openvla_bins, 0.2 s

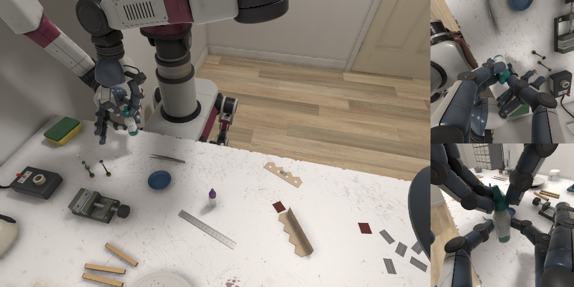R -243 -60 705, 62 70 -36, -78 48 -41, 21, tips 0 -20 144, 23 86 142, 0 18 146, -23 86 142. L -244 -93 667, -5 74 67, -60 52 -61, 14, tips 0 17 144, 23 -4 147, 0 -15 146, -23 -79 145. Camera 588, -1 -67 -75

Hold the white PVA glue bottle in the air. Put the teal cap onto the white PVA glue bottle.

128 128 128 128 128 128 12 128 128 128 128 128 128 128 128 128 128 128 128 130 128 131 125 125 131 1 128 128 128 128 128 128 128 128 128 128 128 128
